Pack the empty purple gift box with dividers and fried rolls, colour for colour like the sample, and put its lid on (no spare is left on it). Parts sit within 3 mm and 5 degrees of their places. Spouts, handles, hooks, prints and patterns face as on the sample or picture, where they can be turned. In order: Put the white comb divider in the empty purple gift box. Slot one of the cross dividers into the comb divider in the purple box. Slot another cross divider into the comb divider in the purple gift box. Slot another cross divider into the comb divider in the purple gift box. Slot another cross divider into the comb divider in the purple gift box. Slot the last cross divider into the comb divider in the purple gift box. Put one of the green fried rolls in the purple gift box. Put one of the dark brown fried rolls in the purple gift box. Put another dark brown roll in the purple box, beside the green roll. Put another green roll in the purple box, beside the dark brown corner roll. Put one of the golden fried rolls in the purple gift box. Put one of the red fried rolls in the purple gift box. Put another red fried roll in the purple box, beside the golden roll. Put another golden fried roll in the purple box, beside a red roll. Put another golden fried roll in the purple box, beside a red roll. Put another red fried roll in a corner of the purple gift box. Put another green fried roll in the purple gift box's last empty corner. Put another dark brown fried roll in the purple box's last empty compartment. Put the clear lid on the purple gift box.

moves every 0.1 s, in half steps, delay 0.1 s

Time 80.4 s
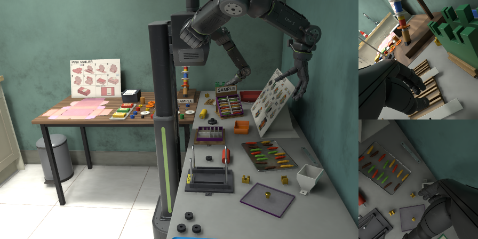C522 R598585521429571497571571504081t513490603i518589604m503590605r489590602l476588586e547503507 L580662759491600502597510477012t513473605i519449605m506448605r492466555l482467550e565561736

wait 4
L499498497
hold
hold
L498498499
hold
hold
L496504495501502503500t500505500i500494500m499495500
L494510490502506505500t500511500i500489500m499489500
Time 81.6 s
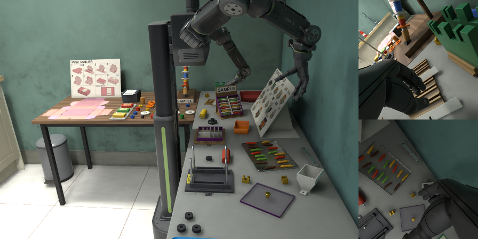C522 R597585521429571497571571504081t513490603i518589604m503590605r489590602l476588586e547503507 L580662758491600502597510477014t513474605i520448605m506447605r492466555l482467550e565561736

L493516484502508508500t500516500i500484500m500485500
L491516483502510508500t500518500i500483500m500483500
L492518482504510509500t500514500i500486500m500487500
L491518483504510509500m500492500
L492520482503510511500
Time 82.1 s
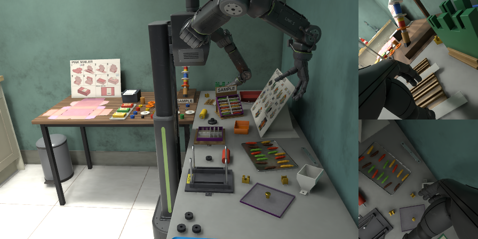C522 R598585521429571497571571504081t513490603i518589604m503590605r489590602l476588586e547503507 L579665755485599505594516471055t513495605i520426605m505426605r492466555l482467550e567564733

L491520483503510511500
L491518483503510511500
L493516484502508508500
L494510490502506505500
hold
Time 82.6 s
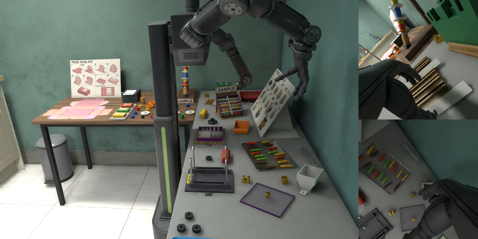C522 R598585521429571497571571504081t513490603i518589604m503590605r489590602l476588586e547503507 L577670752478597508591524465060t513497605i520424605m505425605r492466555l482467550e570569728

hold
hold
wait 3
L498506499
L498512499
L498516499
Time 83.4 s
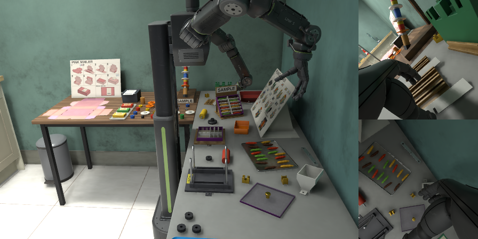C522 R597585521429571497571571504081t513490603i518589604m503590605r489590602l476588586e547503507 L577671752477597509590524464060t513497605i520424605m505425605r492466555l482467550e571571727

L496514503
L494508506
L495502509
L495500509
L494498510
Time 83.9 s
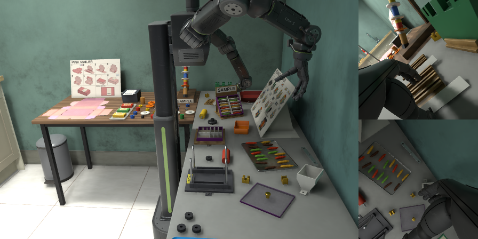C522 R597585521429571497571571504081t513490603i518589604m503590605r489590602l476588586e547503507 L577673753477597509590524464060t513497605i520424605m505425605r492466555l482467550e571574725

L495498509
L494498510
L494498510
L494498510
hold
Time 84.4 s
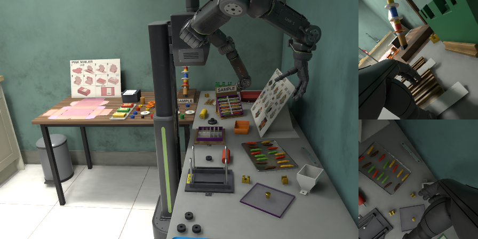C522 R597585521429571497571571504081t513490603i518589604m503590605r489590602l476588586e547503507 L576673755477597509590524464060t513497605i520424605m505425605r492466555l482467550e570574726

hold
hold
L501500494
L501498489
L504498484
L503498486
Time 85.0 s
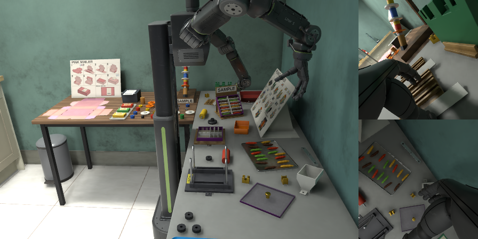C522 R597585521429571497571571504081t513490603i518589604m503590605r489590602l476588586e547503507 L576673755477597509590524464060t513497605i520424605m505425605r492466555l482467550e570574725

L502502488
L499504490
L497504496
L495502502
L494502506
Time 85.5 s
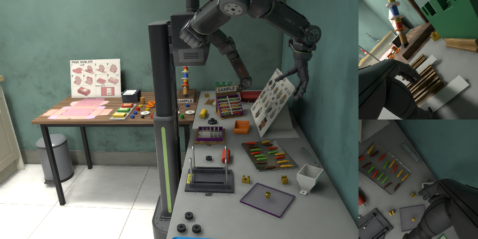C522 R597585521429571497571571504081t513490603i518589604m503590605r489590602l476588586e547503507 L577673752477597509590524464059t513497605i520424605m505425605r492466555l482467550e571574725

L493500508
L492500509t501499500
L492500509502498501500
L492500509
L495500509
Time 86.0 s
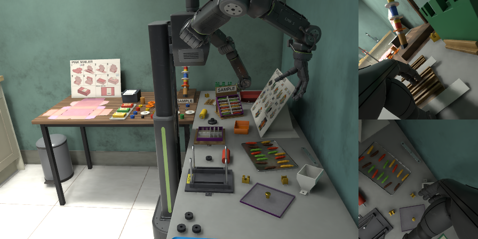C522 R597585521429571497571571504081t513490603i518589604m503590605r489590602l476588586e547503507 L576673754478597509590524464060t512498605i520424605m505425605r492466555l482467550e570574725

L496500507
Lt502499499
hold
hold
hold
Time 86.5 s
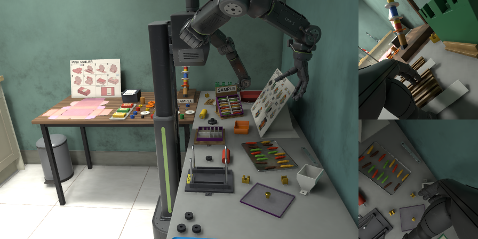C522 R597585521429571497571571504081t513490603i518589604m503590605r489590602l476588586e547503507 L575674755477597509590524465059t513497604i520424605m505425605r492466555l482467550e570575725

hold
L496500503t499500501
L495500504
L495500504
L496500507
L496500507500502500500
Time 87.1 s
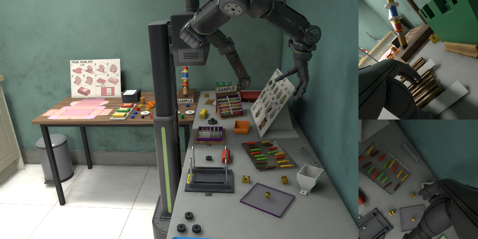C522 R597585521430571497571571504081t513490603i518589604m503590605r489590602l476588586e547503507 L575673756478597509590524465060t513497604i520424605m505425605r492466555l482467550e570575725

L496500507
L496500507
L496500507
hold
Lt502499500
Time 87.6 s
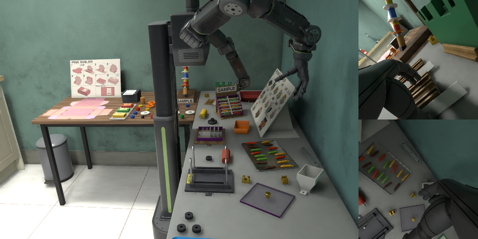C522 R597585521429571497571571504081t513490603i518589604m503590605r489590602l476588586e547503507 L575673757478597509590524464060t512498604i520424605m505425605r492466555l482467550e569575725

hold
hold
hold
hold
L497500501
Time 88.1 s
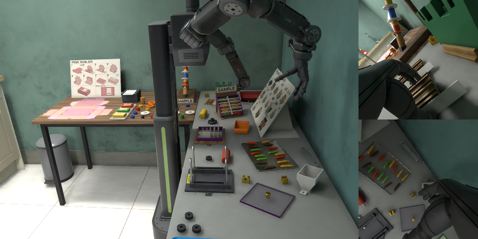C522 R597585521429571497571571504081t513490603i518589604m503590605r489590602l476588586e547503507 L575674757478597509590524464060t512497604i520424605m505425605r492466555l482467550e569575725

L496500503
L495500504
L495500504
L494500503t502499501
hold
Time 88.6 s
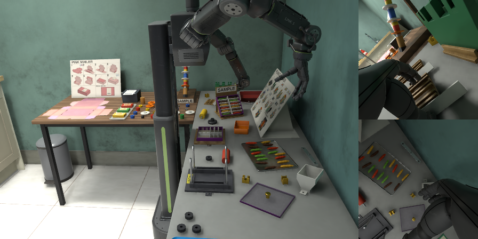C522 R597585521429571497571571504081t513490603i518589604m503590605r489590602l476588586e547503507 L574674758478597509590524464060t512497604i520424605m505425605r492466555l482467550e569575726

L496500503
Lt502497500
L496502503499498502500
hold
hold
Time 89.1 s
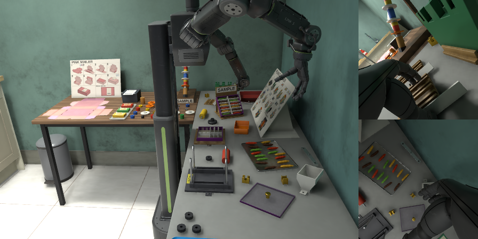C522 R597585521429571497571571504081t513490603i518589604m503590605r489590602l476588586e547503507 L574673758478597509590524464060t513497605i520424605m505425605r492466555l482467550e569575726

Lt501497500
hold
hold
L496500503502502501500
L497500501
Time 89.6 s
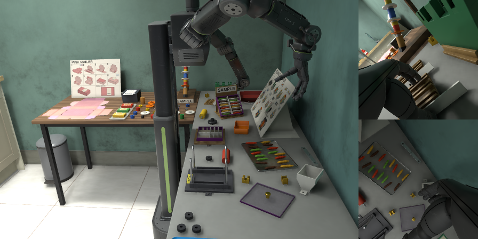C522 R597585521429571497571571504081t513490603i518589604m503590605r489590602l476588586e547503507 L574674758478597509590524464060t513497604i520424605m505425605r492466555l482467550e569575726

L500500500
L501500498
L502500497t500498500
L502500497
L504498497
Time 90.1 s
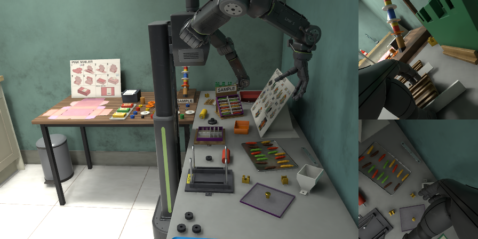C522 R597585521430571497571571504081t513490603i518589604m503590605r489590602l476588586e547503507 L574674758477597509590525464059t513496604i520424605m505425605r492466555l482467550e569575725

Lt499500501
L501498498
Lt499502500
hold
Lt499503499
hold
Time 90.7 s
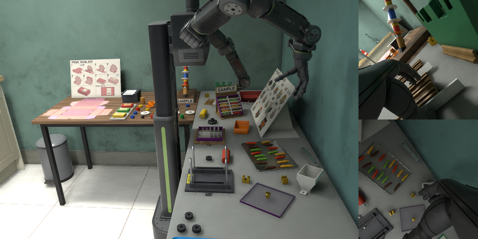C522 R597585521430571497571571504081t513490603i518589604m503590605r489590602l476588586e547503507 L575673758477597509590525464058t513496605i520424605m505425605r492466555l482467550e569575725

L504494497t499502500
L508486498500498500500
L509474500t500501500
L505466503t501497500i500503500m500503500
L506468506497500496500t501491500i500509500m500508500
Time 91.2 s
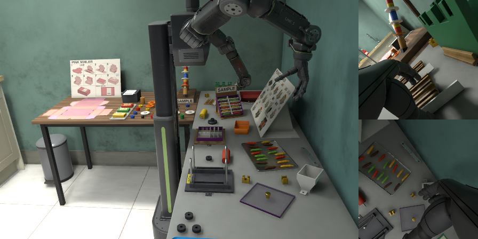C522 R598585521429571497571571504081t513490603i518589604m503590605r489590602l476588586e547503507 L576671758477597509590525465060t512498604i520424605m505425605r492466555l482467550e570574726

L508472511497500494500t500488500i500513500m500512500
L510480515498500492500t500489500i500512500m500512500
L512486516496500491500t500489500i500512500m500513500
L515490515496498491500t500490500i500512500m500512500
L515490515497498489500t500490500i500505500m500506500
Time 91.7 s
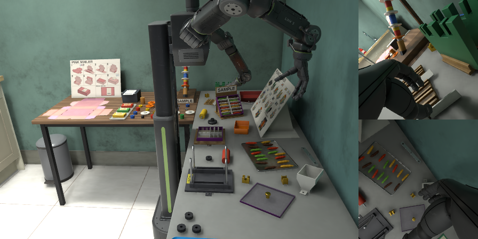C522 R597585521429571497571571504081t513490603i518589604m503590605r489590602l476588586e547503507 L579666761482598507591519464028t513482605i520442605m505442606r492466555l482467550e569568731

L512490516497498489500t500496500i500504500m500504500
L512490516497500489500t500496500
L510492515496500491500t500498499m500503499
L510492515496500491500t501491498i500505499m500505498r500500499l500500499
L506494510t500498500i500501500m500501500r500500501l500501500
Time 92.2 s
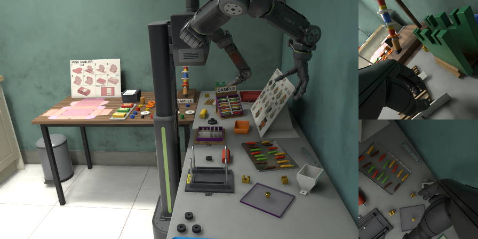C522 R597585521429571497571571504081t513490603i518589604m503590605r489590602l476588586e547503507 L582664764489599504593512464013t513474604i520448605m505449605r492466555l482467550e567565733

Lt500495499i500503499m500502499r500500499l500500499
L500498500t499502501i500498501m500498501r500500501l500500501
Li500498500
hold
L498498499m500499500
Lt500501500
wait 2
L498514499499500497500
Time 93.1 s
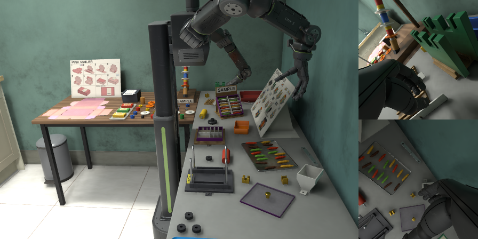C522 R597585521429571497571571504081t513490603i518589604m503590605r489590602l476588586e547503507 L583664765491600503593509465012t512473605i520448605m505448605r492466556l482467551e567565733

L498530499498498495500
L498540499497498494500
L497538501498500495500
L497532501
L498528499t500497500i500502500m500503500
